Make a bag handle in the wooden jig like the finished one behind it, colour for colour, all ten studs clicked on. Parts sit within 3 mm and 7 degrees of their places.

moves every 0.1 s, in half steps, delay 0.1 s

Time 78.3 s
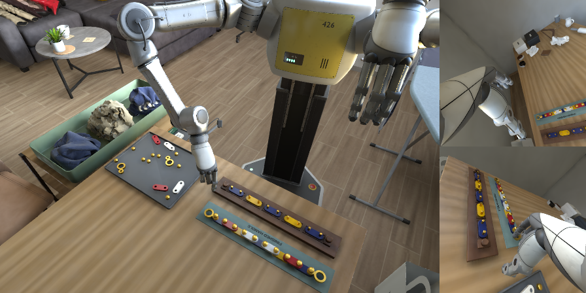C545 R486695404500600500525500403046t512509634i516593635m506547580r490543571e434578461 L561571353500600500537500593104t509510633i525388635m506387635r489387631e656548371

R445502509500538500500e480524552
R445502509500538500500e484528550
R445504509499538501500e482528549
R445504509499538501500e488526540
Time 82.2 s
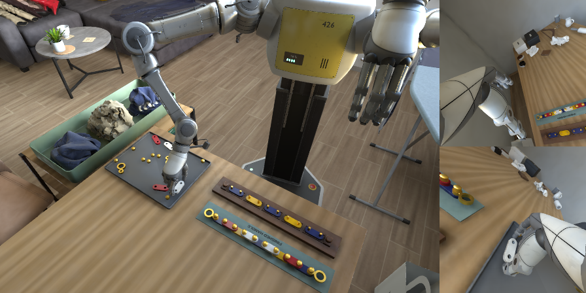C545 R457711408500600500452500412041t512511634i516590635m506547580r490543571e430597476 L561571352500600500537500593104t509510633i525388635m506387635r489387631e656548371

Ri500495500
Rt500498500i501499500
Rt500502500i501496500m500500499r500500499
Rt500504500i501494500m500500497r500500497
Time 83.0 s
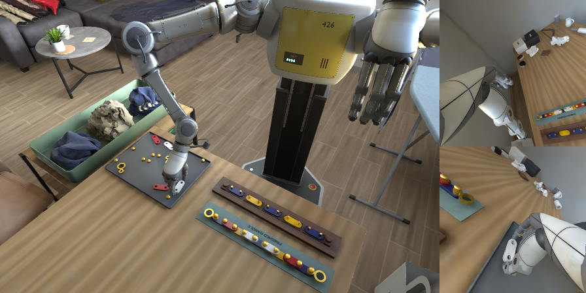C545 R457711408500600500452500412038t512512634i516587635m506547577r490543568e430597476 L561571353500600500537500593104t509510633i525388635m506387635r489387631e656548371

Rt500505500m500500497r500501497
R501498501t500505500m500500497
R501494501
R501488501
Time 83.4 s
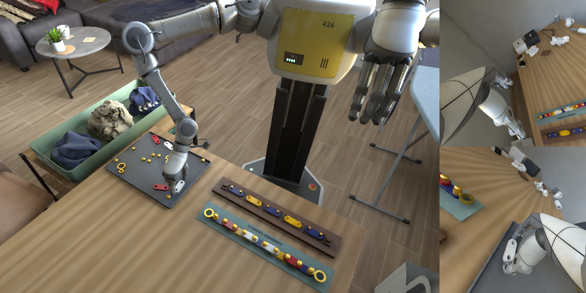C545 R457711408500600500452500412038t512512634i516587636m506547573r490544564e430597476 L561571353500600500537500593104t509510633i525388635m506387635r489387631e656548371

R501478501500492500500
R503472500500484500500
R510466498500476500500
R521462495500468500500e497468503
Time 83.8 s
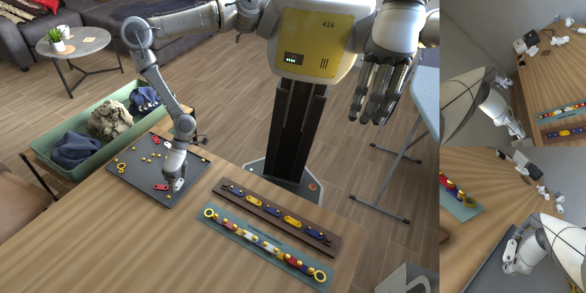C545 R458707408500600500459500409038t512512634i516586636m506547572r490544564e429594478 L561571353500600500537500593104t509510633i525388635m506387635r489387631e656548371

R538462488500466500500e501472490
R554464482499466499500e505476477
R574472476499466499500
R586480471500464500500
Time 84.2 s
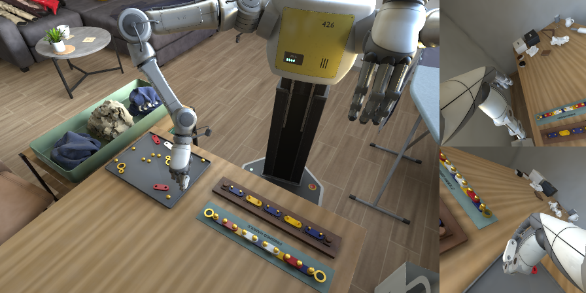C545 R466699405500600500483500401038t512512634i516586636m506547572r490544564e429588477 L561571353500600500537500593104t509510633i525388635m506387635r489387631e656548371

R598488467500466500500
R606492464500466500500e528504422
R609496464500466500500t500505499r500501499e534504415
R609496461500464500500t500505499e540508415
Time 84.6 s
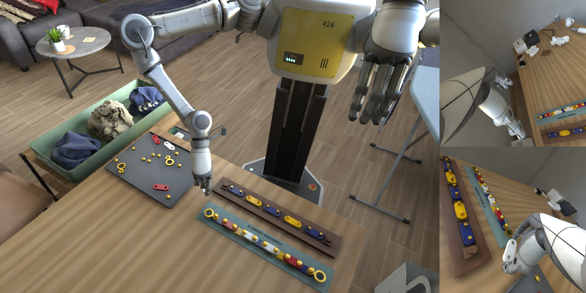C545 R487697397500600500509500400038t512512634i516586636m506547572r490544564e433588465 L561571353500600500537500593104t509510633i525388635m506387635r489387631e656548371

R609498464501464499500t500505500e546506414
R609498464501466499500t500505500e551504414
R609496464499466499500t500505500e556504418
R607496463499466499500t500506500i501494500
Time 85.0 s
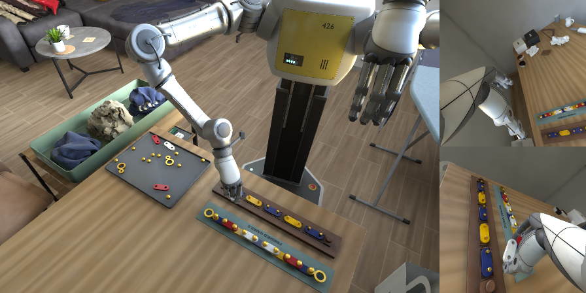C545 R510698389500600500534500406038t512512634i516586636m506547572r489545563e442589447 L561571353500600500537500593104t509510633i525388635m506387635r489387631e656548371

R607498463500466500500t500506500
R607500466500466500500t500506500
R600498467499466499500t499506499
R589500471499466499500t500506499e568502443
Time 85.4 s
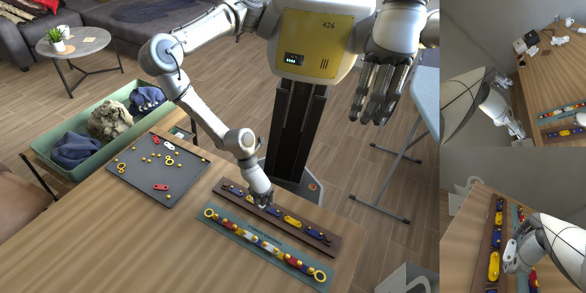C545 R533698381500600500557500418038t512512634i517586636m506547572r489545563e456589430 L561571352500600500537500593104t509510633i525388635m506387635r489387631e656548371

R577502475499466499500t500506499e563502452
R563504479500466500500t500506500e552506464
R545506487500472500500t500506500i500494499
R529506492499480499500t500506500
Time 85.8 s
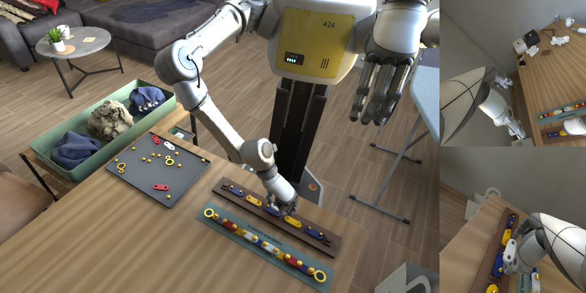C545 R549699375500600500575501434038t512512634i517586636m506547572r489545563e470590419 L561571352500600500537500593104t509510633i525388635m506387635r489387631e656548371

R515504498499488499500
hold
hold
hold
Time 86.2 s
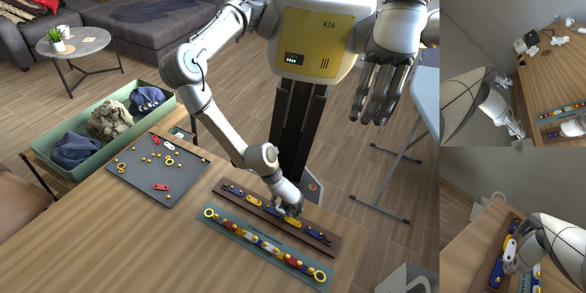C545 R552700374500600500580500440038t512512634i516586635m506547572r489545563e473591418 L561571353500600500537500593104t509510633i525388635m506387635r489387631e656548371

hold
R499500501
R497500503
hold
hold
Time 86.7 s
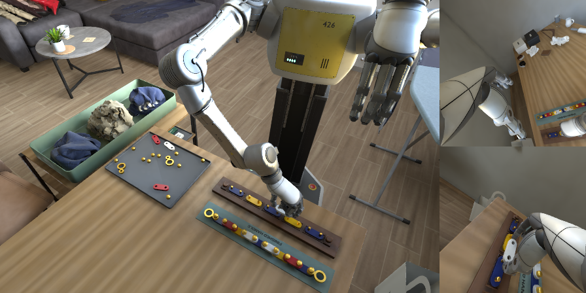C545 R551700374500600500580500440038t512512634i516586635m506547572r489545563e472592418 L561571352500600500537500593104t509510633i525388635m506387635r489387631e656548371

hold
R500502503
R500506503
R500508503
R499508501
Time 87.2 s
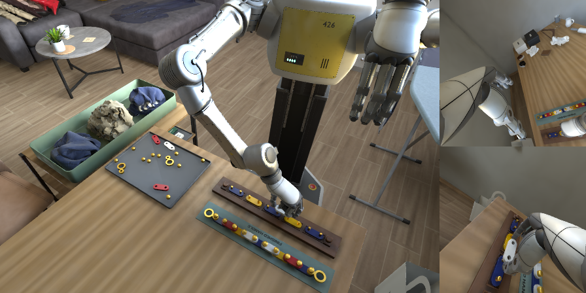C545 R551701375500600500580500440038t512512634i516586635m506547572r489545563e472592418 L561571352500600500537500593104t509510633i525388635m506387635r489387631e656548371

R499508501
R501506501
R501508501
R500510503
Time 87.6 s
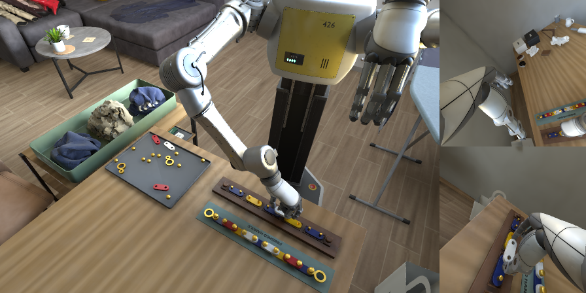C545 R551703374500600500580500440038t512512634i516586635m506547572r489545563e473594418 L561571352500600500537500593104t509510633i525388635m506387635r489387631e656548371

R500512503
R499512501
R499508501
hold
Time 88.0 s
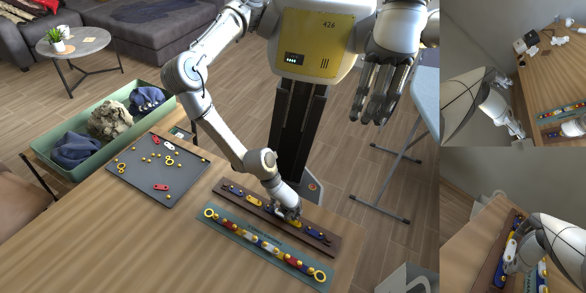C545 R551706374500600500580500440038t512512634i516586635m506547572r489545563e473597418 L561571352500600500537500593104t509510633i525388635m506387635r489387631e656548371

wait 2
Rt500503500i500497500
Rt500501500i500499500
Rt500499500i500501500
Ri500501500
Rt500499500i500501500
Rt500499500i500501500
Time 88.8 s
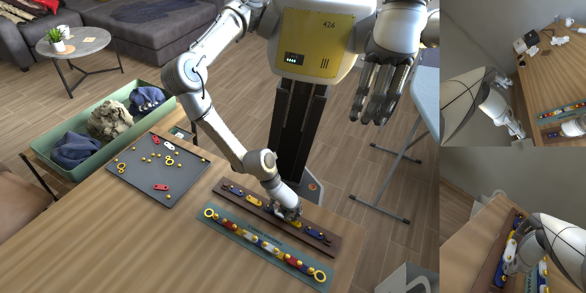C545 R551706374500600500580500440040t512511634i516587635m506547572r489545563e473598418 L561571352500600500537500593104t509510633i525388635m506387635r489387631e656548371

Rt499496500i500504500
Ri500505500m500500502r500499502
Rt500498500i500505500m500500505r500499504
Rm500500506r500499506
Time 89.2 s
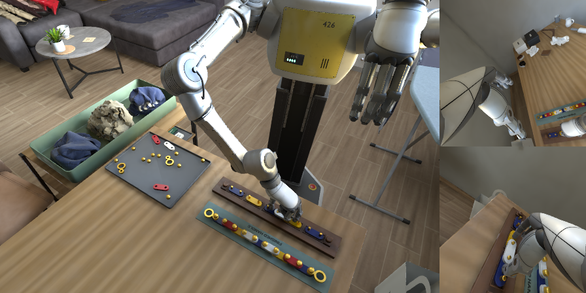C545 R551706374500600500580500440046t512507634i516592635m506547573r490545564e473598418 L561571352500600500537500593104t509510633i525388635m506387635r489387631e656548371

R500496503t500501500m500500505r500499505
Rm500500503r500499504
R499492501m500500502
R499488501
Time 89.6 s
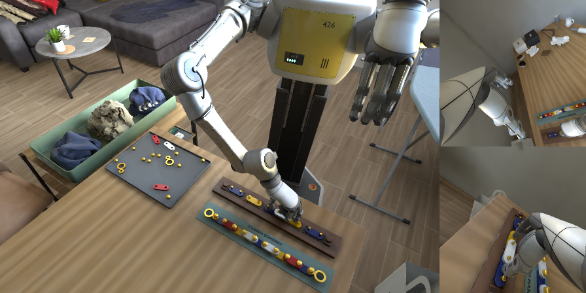C545 R551706375500600500580500440046t512508634i516593635m506547579r490543571e473597418 L561571352500600500537500593104t509510633i525388635m506387635r489387631e656548371

R500480503
R500474503
R500472503
R500472503
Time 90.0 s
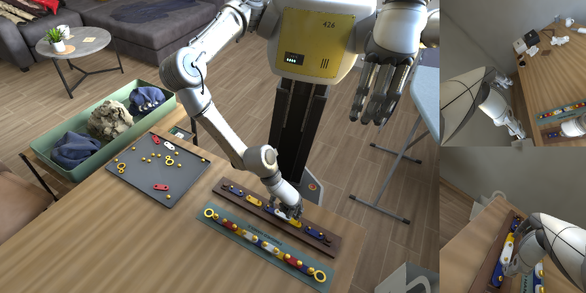C545 R551701375500600500580500440046t512508634i516593635m506547580r490543571e472594418 L561571352500600500537500593104t509510633i525388635m506387635r489387631e656548371

R499478501
hold
hold
hold
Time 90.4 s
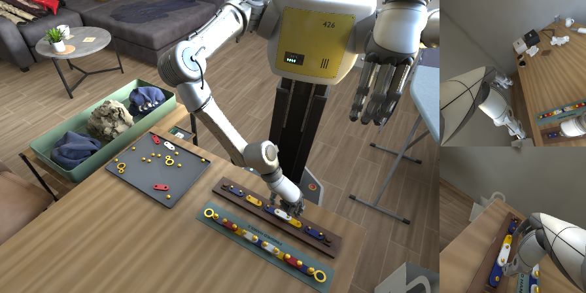C545 R551698374500600500580500440046t512508634i516593635m506547580r490543571e472590418 L561571353500600500537500593104t509510633i525388635m506387635r489387631e656548371

R493494507501508501500t500502500i500497500
R486488515501516501500t501506500i500493500
R476488524501522501500t501509500i500490500
R463490531503528503500t502510500i500489500e482480511
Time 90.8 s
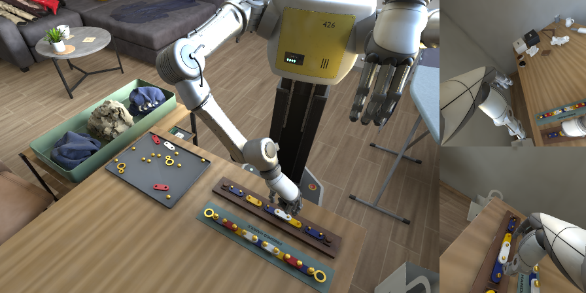C545 R549697376499600501575501434040t512511634i516589635m506547580r490543571e471588418 L561571352500600500537500593104t509510633i525388635m506387635r489387631e656548371

R450492543504532504500t502509500i500489500
R440494551504532504500t501508500i500489500
R430498561504530504500t501507500i500488500
R425498564504530504500t501507500i500495500e444496544
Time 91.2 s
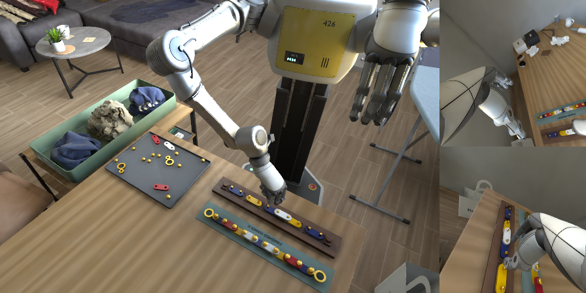C545 R538696385498600504558504419023t514522634i516576636m507547580r490543571e464585423 L561571352500600500537500593104t509510633i525388635m506387635r489387631e656547371

R420498570504532504500t501509500i500495500e435506559
R418498572504532501500t500501500i500496499e420526584
R417498573504532501500t500503499i501492498m500500498r500501498e421530596
R415500572506530503500t500501500i500498500m500500501r500500501e427530604
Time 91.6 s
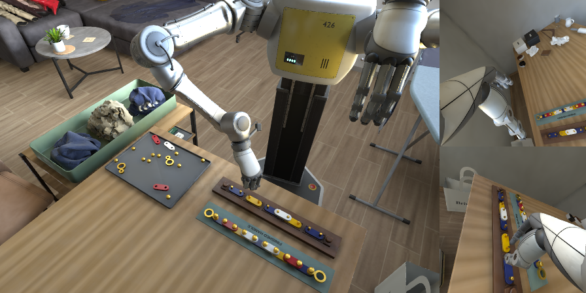C545 R521695400498600507537508408013t515529634i517569635m507547580r490543571e449586437 L561571352500600500537500593104t509510633i525388635m506387635r489387631e656548371

R415500572506530503500t501504500m500500501r500500501
R415502572506532503500
R418500572506532503500t500501500i500498500
R418500572506532503500t500504499i500494498m500500497r500500497e463486591
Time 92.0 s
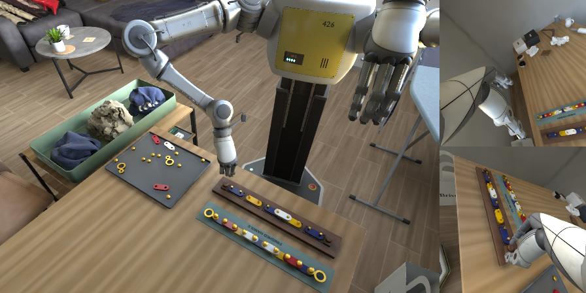C545 R503695415499599512515512402009t516532634i517568636m507547580r490543572e435590460 L561571353500600500537500593104t509510633i525388635m506387635r489387631e656548371

R417500570504532501500t500501500i499501500m500501500r499500500e468488601
R417500570506530500500m500500501e472490610
R417500570506530500500t500499501m500500502r500500501e479482608
R418500572506532500500i500501500e486472595
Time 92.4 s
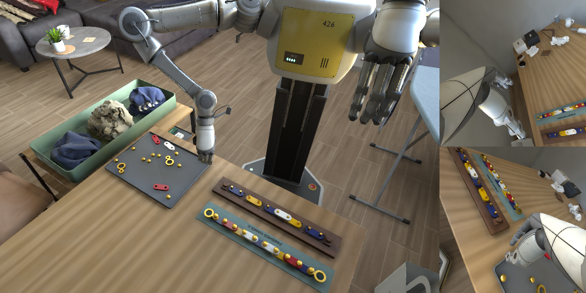C545 R485696430502599515492516402008t516533634i516568635m507547580r489543571e428588482 L561571353500600500537500593104t509510633i525388635m506387635r489387631e656548371

R417498570506532500500e494466589
R417498570506532500500e501464582
R418500572506532500500
R421502569506532500500
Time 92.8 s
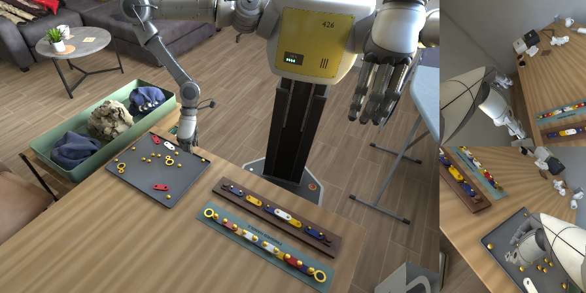C545 R467696446506598518469519407008t516533634i517567635m507547581r489543571e426581503 L561571353500600500537500593104t509510633i525388635m506387635r489387631e656548371

R425504564504530498500
R433506558504530498500
R443510548504532498500
R455514537504532498500
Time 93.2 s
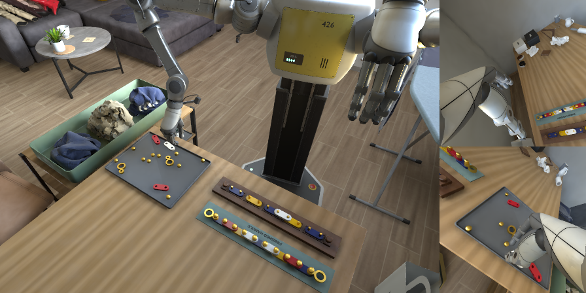C545 R451697459512597519449523417008t516533634i517567635m507547581r489543571e428575518 L561571353500600500537500593104t509510633i525388635m506387635r489387631e656548371

R470518527504526498500
R484520518504518498500
R493512507503510500500
hold
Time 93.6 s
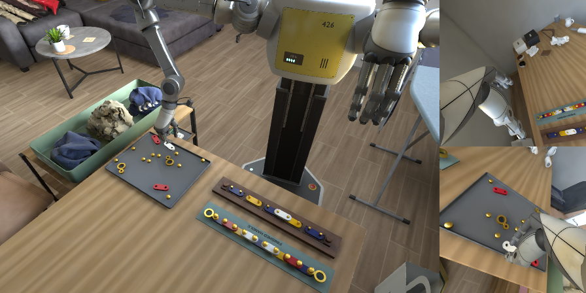C545 R445701464518597519436526428008t516533634i517567635m507547581r489543571e428575521 L561571353500600500537500593104t509510633i525388635m506387635r489387631e656548371

hold
hold
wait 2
R504498501
R506498500
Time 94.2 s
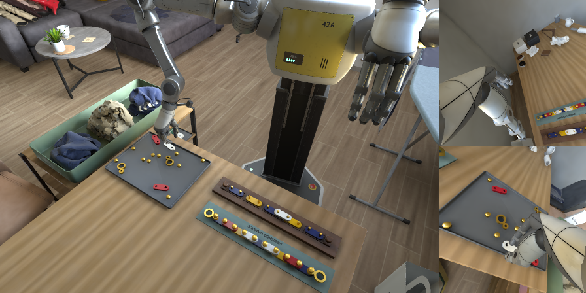C545 R445701464517597519436526428008t516533634i517567635m507547581r489543571e428576520 L561571353500600500537500593104t509510633i525388635m506387635r489387631e656548371

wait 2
R501498501
R501500501
R502510504
R502522504
